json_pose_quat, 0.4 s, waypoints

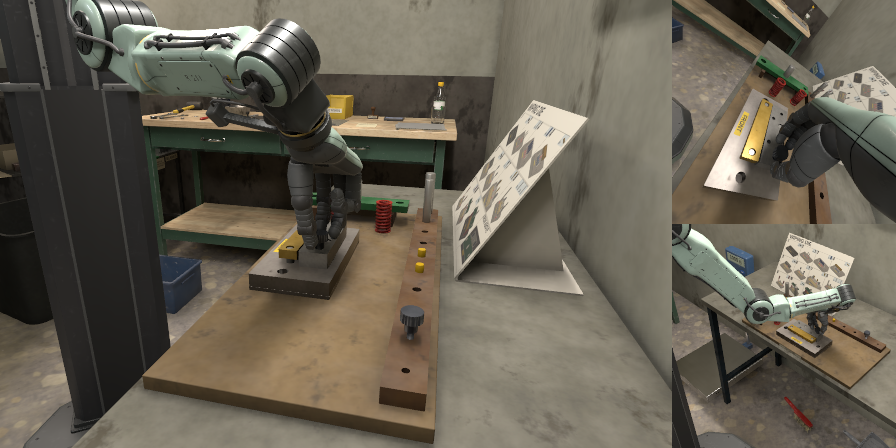R 496 340 96, 1 1 -100, -63 77 0, 31, tips 19 31 148, 31 81 150, 8 82 150, -13 49 79. Base. Camera 1065 107 321, -86 39 -33, 41 91 2
{"arm": {"position": [0.496, 0.340, 0.096], "rotation": [0.005, -0.336, 0.942, 0.002], "gripper": 0.031, "thumb": [0.019, 0.031, 0.148], "index": [0.031, 0.081, 0.150], "middle": [0.008, 0.082, 0.150], "ring": [-0.013, 0.049, 0.079]}, "base": [0.000, 0.000, 0.000]}

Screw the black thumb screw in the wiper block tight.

{"arm": {"position": [0.496, 0.340, 0.097], "rotation": [0.000, -0.578, 0.816, -0.001], "gripper": 0.022, "thumb": [0.019, 0.036, 0.148], "index": [0.031, 0.077, 0.150], "middle": [0.008, 0.078, 0.150]}}
